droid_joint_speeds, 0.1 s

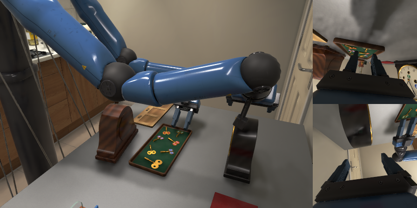R joints 17 44 63 51 -99 -74, 708 -224 213, 26 72 -64, -94 35 1, 94. L joints -13 29 57 50 -95 -98, 524 -64 37, -30 -72 -63, 92 -39 0, 39. Torso joints 717. Base. Camera 471 -820 493, -5 90 -44, 100 5 0

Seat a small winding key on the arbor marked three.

[0.00, 0.00, -0.01, 0.00, 0.00, 0.00, 0.00, 0.00, 0.04, -0.22, -0.01, 0.12, -0.14, 0.59, 0.000, 0.000, 0.000, 0.00]
